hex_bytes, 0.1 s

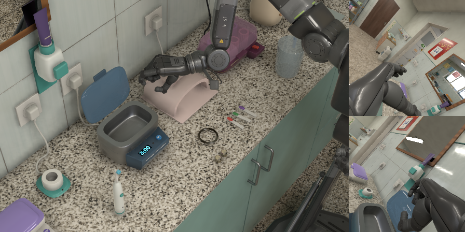R -62 1213 1208, -66 74 -10, -72 -67 -19, 24, tips 16 18 107, 17 72 108, 6 43 74, -9 40 67, -21 39 59. L 358 851 724, -82 9 57, 57 -1 82, 96, tips 15 12 123, 21 -106 124, 4 -106 125, -13 -107 122, -28 -104 102. Camera 2270, 1 74 67, 100 -1 0

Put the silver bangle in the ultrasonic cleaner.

84A6DF8008C982A7C5DC880482E8048087D17FE800800800800800800800800800800800800800800800000800800800800800800800800800800800800800800800
